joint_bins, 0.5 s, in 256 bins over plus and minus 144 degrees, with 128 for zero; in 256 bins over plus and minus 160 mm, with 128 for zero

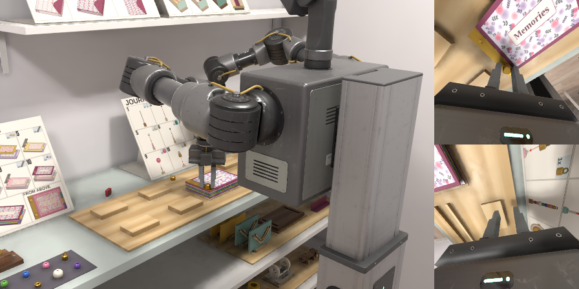R joints 104 19 -124 78 -64 19 -124, 611 -227 903, -1 0 -100, 100 4 -1, 29. L joints 96 -4 -107 102 -71 3 143, 426 -16 873, 0 0 -100, -78 -63 0, 23. Torso joints 715. Base. Camera -556 945 1466, 66 -68 -32, -71 -70 1

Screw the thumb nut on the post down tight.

128 128 128 128 128 128 128 67 128 128 128 128 128 128 128 29 128 128 128 128
